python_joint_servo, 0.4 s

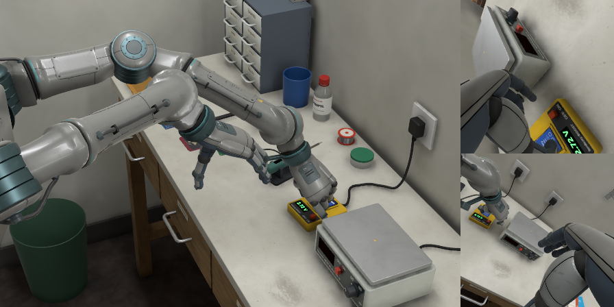R joints 140 28 59 103 86 62 -145, 543 0 319, 0 0 -100, 95 32 0, 93, tips 15 -10 122, 21 103 119, 4 105 123, -13 105 119, -28 101 98. L joints 98 28 51 54 -49 -42 -39, 725 237 57, 20 39 -90, -54 81 24, 38, tips 16 -8 118, 15 -90 120, 7 -34 81, -8 -29 71, -18 -31 64. Torso joints 805. Camera 563 -1080 1148, -1 81 -58, 100 2 0
right.servo_j([2.438, 0.492, 1.026, 1.794, 1.498, 1.090, -2.538])
right.gripper.move(0.093)
right.move_thumb(0.015, -0.010, 0.122)
right.move_index(0.021, 0.103, 0.119)
right.move_middle(0.004, 0.105, 0.123)
right.move_ring(-0.013, 0.105, 0.119)
right.move_little(-0.028, 0.101, 0.098)
left.servo_j([1.717, 0.490, 0.886, 0.948, -0.848, -0.740, -0.681])
left.gripper.move(0.038)
left.move_thumb(0.016, -0.008, 0.118)
left.move_index(0.015, -0.090, 0.120)
left.move_middle(0.007, -0.034, 0.081)
left.move_ring(-0.008, -0.029, 0.071)
left.move_little(-0.018, -0.031, 0.064)
torso.move(0.805)

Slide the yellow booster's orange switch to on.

right.servo_j([2.436, 0.490, 1.026, 1.790, 1.500, 1.091, -2.540])
left.servo_j([1.945, 0.598, 0.780, 1.258, -0.936, -0.734, -0.500])
left.gripper.move(0.043)
left.move_thumb(0.015, -0.005, 0.121)
left.move_index(0.016, -0.090, 0.121)
left.move_middle(0.007, -0.036, 0.087)
left.move_ring(-0.009, -0.031, 0.078)
left.move_little(-0.018, -0.033, 0.068)
